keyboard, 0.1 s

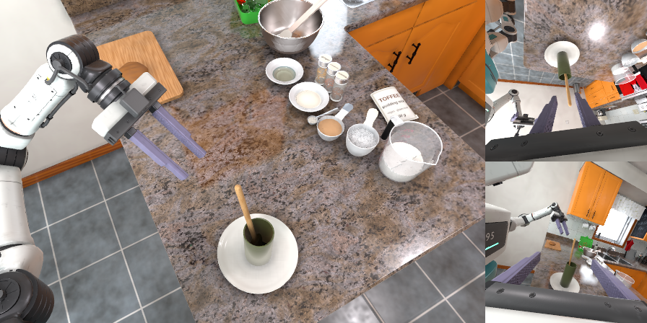R 19 541 -41, -28 7 96, 94 -16 29, 128. L -113 521 324, 67 62 -42, 53 0 85, 45. Camera 834, -3 85 53, 100 3 0

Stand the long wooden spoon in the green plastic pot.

L> a1 r1
